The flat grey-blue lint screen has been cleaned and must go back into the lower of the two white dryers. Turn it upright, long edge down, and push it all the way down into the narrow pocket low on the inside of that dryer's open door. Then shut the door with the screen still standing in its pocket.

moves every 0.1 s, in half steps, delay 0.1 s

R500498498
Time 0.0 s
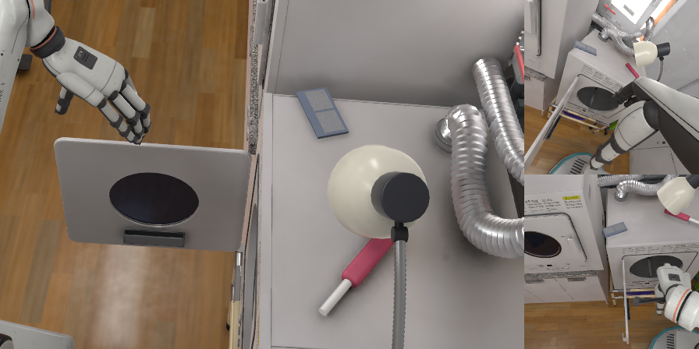C551 R446801524500600500598500481136t521485675i530648677m506649678r482650673l460647646e393809455

R500494498
R500480498e500482500
R500462496e500462498
R498452496e500454500
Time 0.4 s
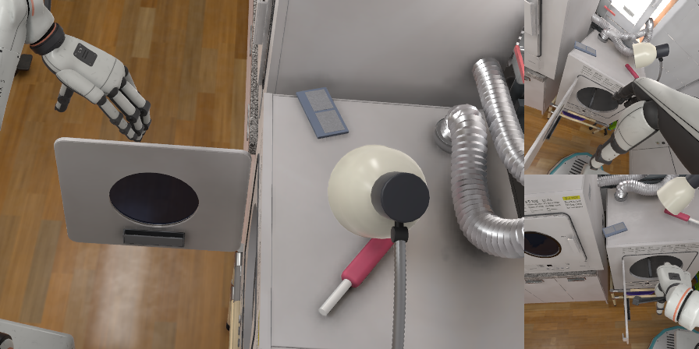C551 R446796525500600500598500481136t521485675i530648677m506649678r482650673l460647646e393806455

R500450498e500456502
R500454498e500456502
R500466498e498462496
R498484498e498480496
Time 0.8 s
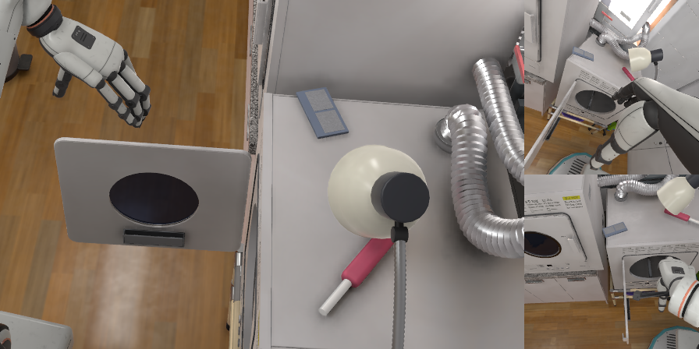C551 R446787525500600500598500480136t521485675i530648677m506649678r482650673l460647646e393796455

hold
hold
hold
hold
Rt500499500i500502499
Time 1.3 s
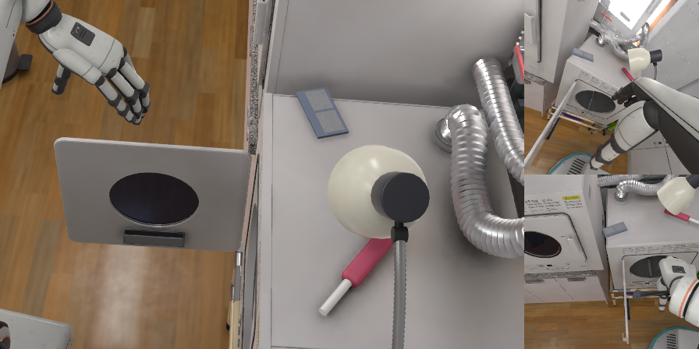C551 R446787525500600500598500480136t521485675i530648677m506649678r482650673l460647646e393795455

Rt500491497i500512495m500506497r500502499
Rt500478489i500524485m500512491r500510494l499506496
Rt503469480i500528478m500529478r500522485l499513491
Rt504472479i500523478m500529476r500533475l497523481
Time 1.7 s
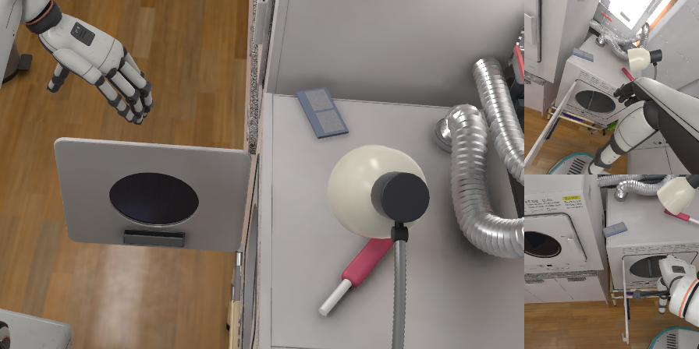C551 R446787525500600500598500480136t522463665i530669664m506663668r482660667l460651643e393795455

Rt500484485i500513486m500519483r500523480l497525477
Rt498493492i500508491m500510490r500510489
Rt496498496r500505493
Rt499499498i500502497l499506492
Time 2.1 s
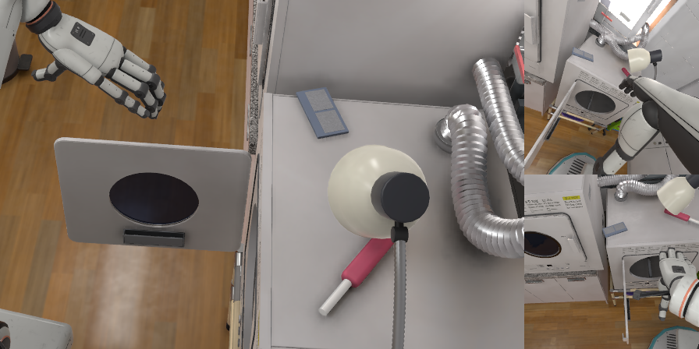C551 R446787525500600500598500481136t522447650i530684648m505684649r482682647l457676621e393795455

R506498499500498500500l499504494
R516500501498494500500
R532502507494486498500t500501501i500499501m500499501r500498502l500501499
R547504512490478495500t500503503i500498502m500498501r500498502
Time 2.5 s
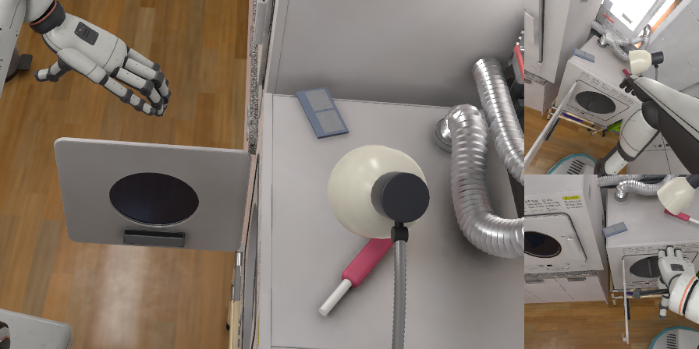C551 R450787525501600498599499486136t521447649i530684647m505685649r482686643l457677619e393796456

R559504517489474493500t500501500i500499501m500499500r500497504l500500501
R567504520489470491500t500504503i500498502m500498501r500498502
R573504520489466491500t500501500m500499502
R573504518489466491500t500504503i500496505m500496505r500497503l501498502
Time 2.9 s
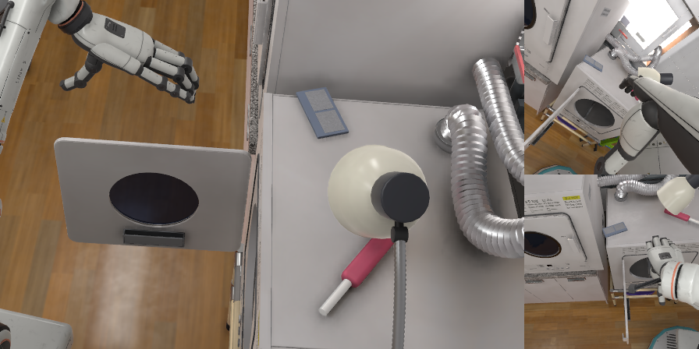C551 R464789529507599488599495510136t522450651i530682650m505683650r482683647l457676620e397797459

R573502518489466489500t500505503i500496505m500496505r500495505l501497504
R573502518489464487500t500506503i500496505m500495505
R573502518491464487500t500505504i500495505m500495505r500495505l501497503
R573502516493466487500t500503506i500495505m500495505r500496504
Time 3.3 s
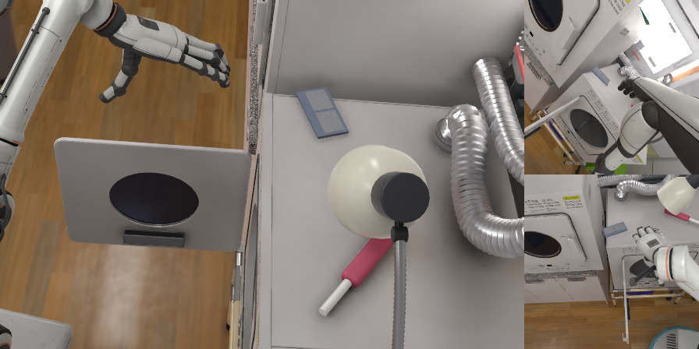C551 R480790533517597481593491536136t521456655i530677656m505678656r482677652l458672625e401798462

R573504516493466487500t500506504i500496502m500498501r500495505l501496504
R571504516493464485500t500500501i500498501m500499501r500499501l500501500
R571504516493464485500t500503503i500495504m500495504r500495504l501498502
R569504516493464485500i500497503m500496504r500496504l501497503
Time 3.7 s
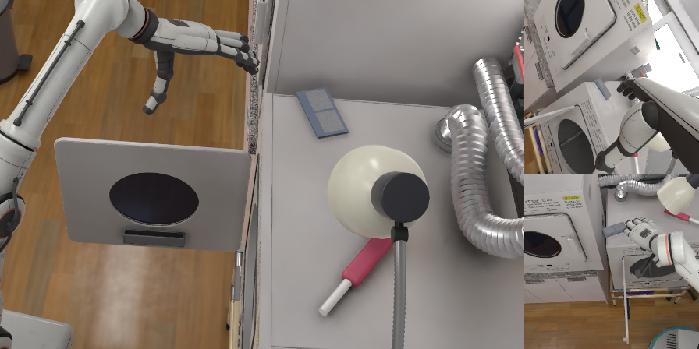C551 R496791537530593480579488560136t522459659i530673659m506674660r482673656l459670627e405799462

R571506516493464485500t500503503i500496504m500495505r500495504l501494506
R569506514493466485500t500502501i500496504m500496504r500495504l500496503
R569508514495466486500t500507503m500495504r500495504l500496504
R569510514495464486500t500508504i500495504m500495504r500496504
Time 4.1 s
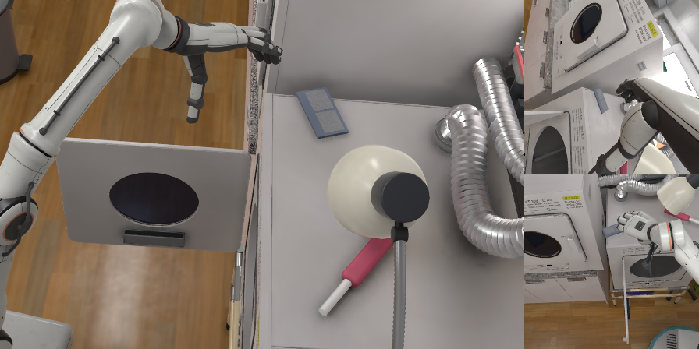C551 R512793541543589484559486579136t522464663i530667664m506668665r482667662l460662634e411800463

R567512514495464486500t500508504i500495504m500495504r500496504l500497503
R565514516495464484500t499502502i500495504m500495504r500497502
R565516516496464482500t500499500i500495503m500496503r500497502l500497502
R563518515496466482500t500500501i500497502m500497502r500498501
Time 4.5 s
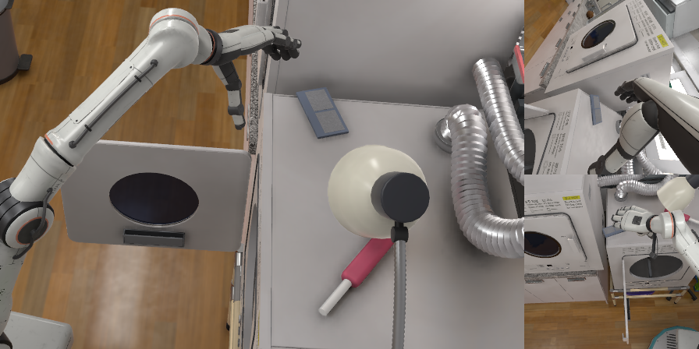C551 R527796546555583493534486593136t521471667i530662669m506662670r482662665l460659638e418802464

R561522517496466482500t500503501i500498501r500498501
R559526517498466482500t500504501i500498501m500498500
R557532519498466482500t500499500i500499501m500499501
R555536519496466480500t500501500m500499500l500500501
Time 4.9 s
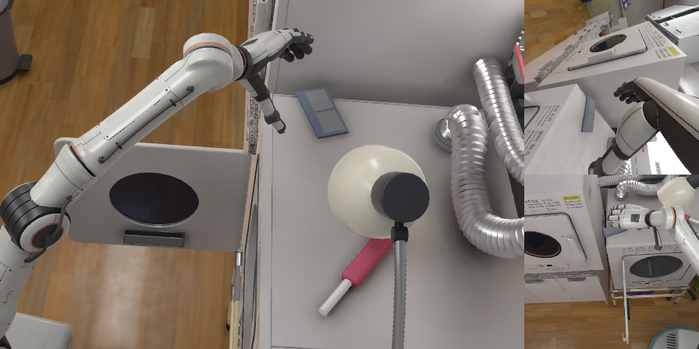C551 R541801550566575505507486599136t521473668i530659670m506659671r482661666l460658638e425806464

R550542522496468480500t500508503i500496502m500498501
R546548524496470478500t500501501i501500500m500501500
R540550523496472478500t500499500i500501499m500501500
R532550523498476480500i500502499
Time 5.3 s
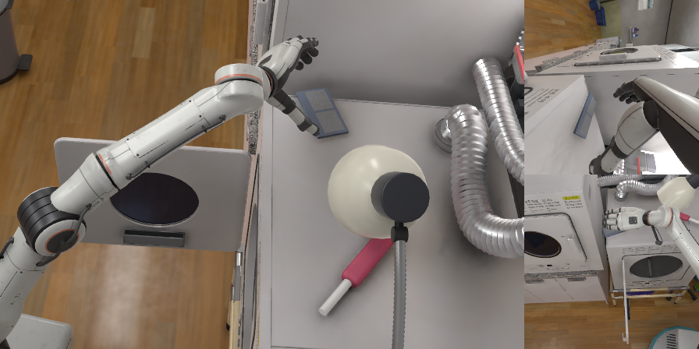C551 R552811557574564519482492598136t521475670i530658671m506660672r482661666l460657639e431809465

R522544520498480482500
R515536515497486486500
R507520507499492492500
R500506500
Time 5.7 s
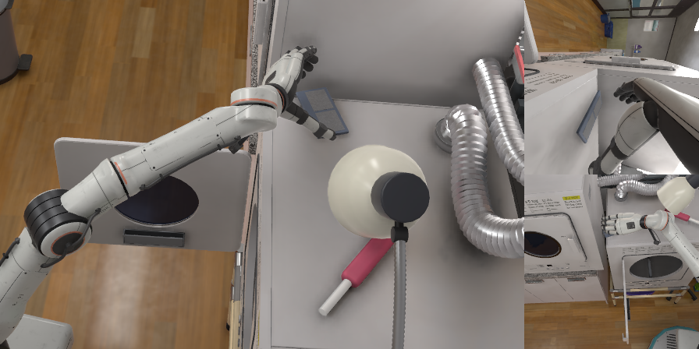C551 R557819561578557526471496596136t521474669i530659671m506660672r482661666l460657639e433810465

hold
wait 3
R496496500
R494494498
hold
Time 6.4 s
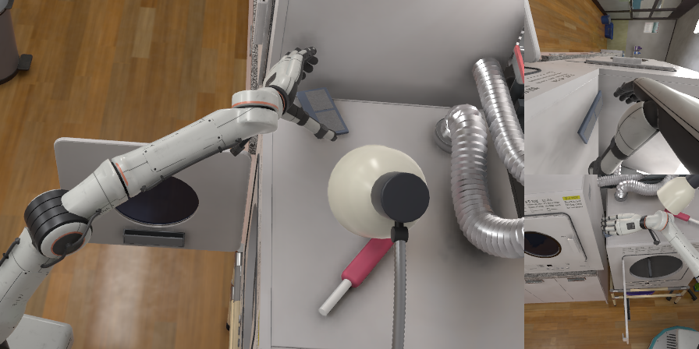C551 R557819561578557526471496596136t521474669i530659671m506660672r482661666l460657639e433810465

hold
hold
R498506506t500501501i500499501m500498501r500499501l500499501
R497516514i500499500m500499500r500496503l500497503
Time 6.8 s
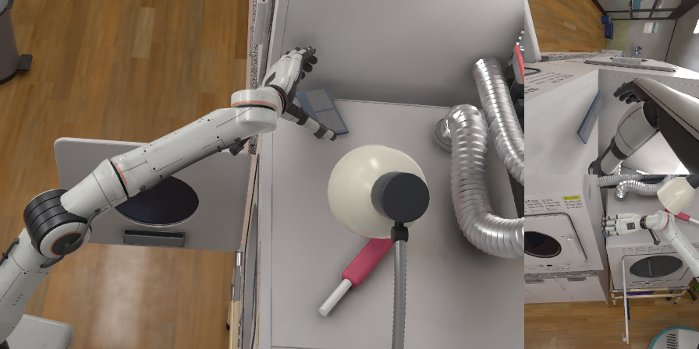C551 R556819561578557526471496596136t521474669i530659671m506660672r482661666l460657639e433810465

R496528522t500505502i500498501
R494532524t500502501i500499500
R495532518t500503501i500499501
R495528508t500499500m500499501r500497501l500498502
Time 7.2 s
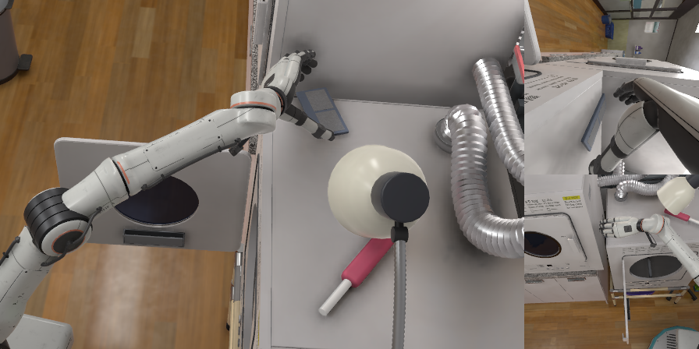C551 R556825566578557526471496596136t521477671i530657671m506659672r483657669l460654641e432810466

R496524500t500503502i500497502m500496503r500496502l500496503
R496516500t500503502i500496503
Rt500504503i500496503m500496503
R498500498t500501500i501500500m500501500
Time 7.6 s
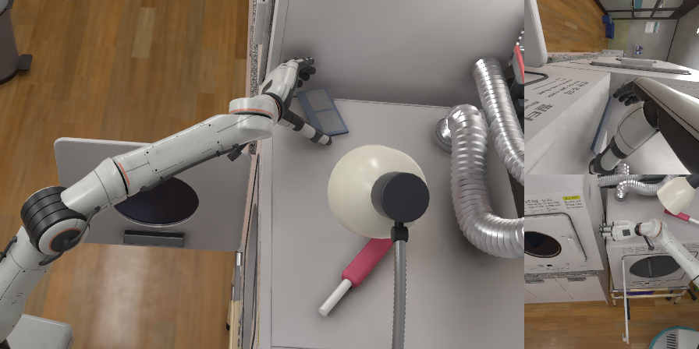C551 R556830567578557526471496596136t521480672i530655674m506655674r483653671l460650644e431809466

Rt500504502i500497501m500498501r500496502l500497502
Rt500502501i500496502m500497501r500498501l500496502
Rt500507503i500491504m500491503r500493501l500495503
Rt500504502i500490503m500488503r500496500
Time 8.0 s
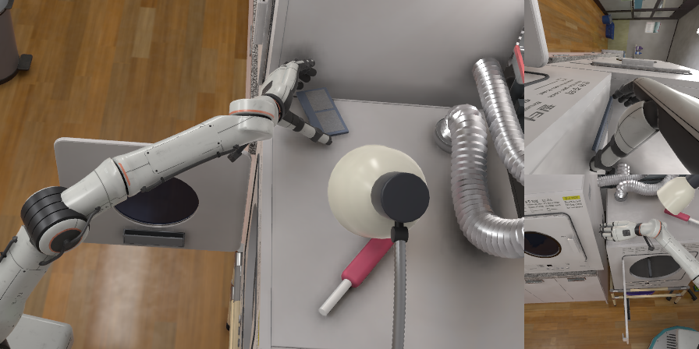C551 R556830567578557526471496596136t521482674i530651676m506653676r483650672l460646646e431810466

Rt500504502i500495502m500491502r500495500l500499501
Rt500498499m500497500r500496500l500499501
Rt501503501i500496501m500499500r500494500l500495502
Rt501506502i500493501m500499500r499493501l500494503
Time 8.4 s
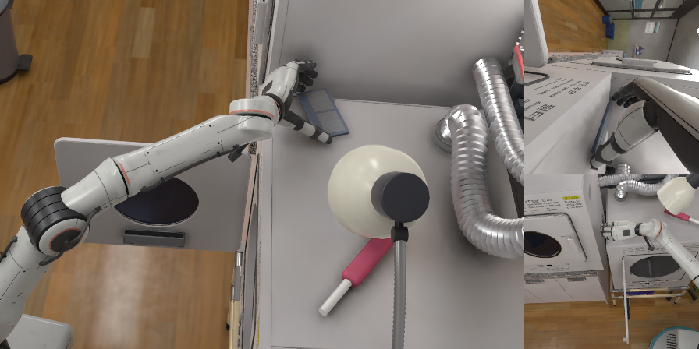C551 R556830567578557526471496596136t521484675i530646678m506643678r483644672l460644648e431810466

Rt501511503i500492501m500497500
Rt501512503
hold
Rt501512503i500489502m500497500r500497500l500498501
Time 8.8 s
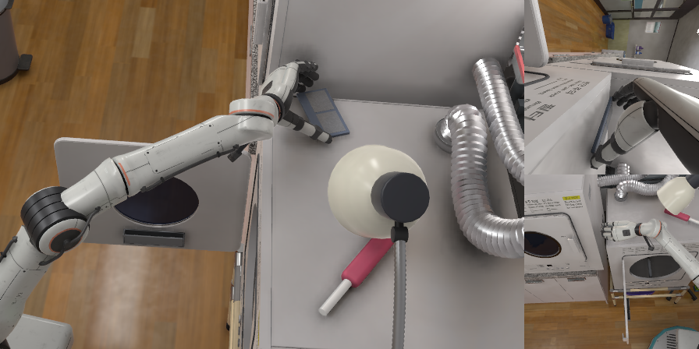C551 R556830566578557526471496596134t521487676i530645677m506640678r482638673l460638650e431810466

Rt501509503i500490502
Rt501507502i500491502m500499500
R496498498t502506502i499493501
R487498491502502498500
